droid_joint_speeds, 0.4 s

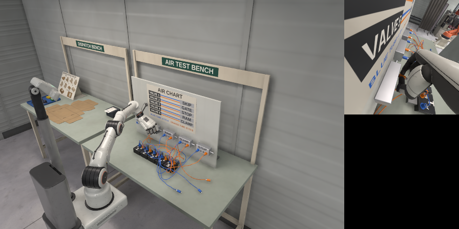R joints -31 63 38 -75 110 100, 786 239 979, 31 -3 -95, -10 -100 0, 0, tips 23 52 154, 26 79 157, 9 64 89, -14 62 79, -31 60 72. Torso joints 548. Base. Camera -430 -1017 2063, 67 58 -46, 65 -76 -2

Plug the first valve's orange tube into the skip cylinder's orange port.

[0.01, 0.11, -0.19, -0.05, 0.09, -0.10, 1.00, -0.006, -0.002, 0.003, 0.000, 0.000, 0.000, 0.000, 0.000, 0.000, 0.000, 0.000, 0.000, 0.000, 0.000, 0.000, 0.000, 0.000, 0.000, 0.000]
